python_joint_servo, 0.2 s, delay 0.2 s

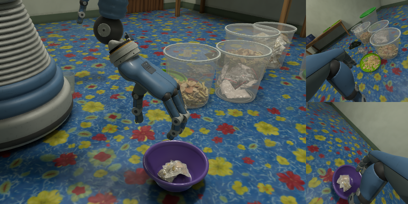R joints 71 35 1 86 10 46 19, 373 -685 222, 0 0 -100, 52 -86 0, 100, tips 26 12 198, 37 137 200, 7 138 200, -22 139 194. L joints 86 3 37 108 27 67 -39, 503 16 405, 0 0 -100, -100 0 0, 154, tips 26 17 196, 37 -167 198, 7 -168 200, -22 -169 194. Torso joints 68. Camera -35 -1237 679, 50 71 -49, 82 -57 1
right.servo_j([1.239, 0.610, 0.018, 1.504, 0.168, 0.801, 0.338])
right.gripper.move(0.100)
right.move_thumb(0.026, 0.012, 0.198)
right.move_index(0.037, 0.137, 0.200)
right.move_middle(0.007, 0.138, 0.200)
right.move_ring(-0.022, 0.139, 0.194)
left.servo_j([1.499, 0.051, 0.643, 1.890, 0.474, 1.177, -0.684])
left.gripper.move(0.154)
left.move_thumb(0.026, 0.017, 0.196)
left.move_index(0.037, -0.167, 0.198)
left.move_middle(0.007, -0.168, 0.200)
left.move_ring(-0.022, -0.169, 0.194)
torso.move(0.068)

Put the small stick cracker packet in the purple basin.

finish()
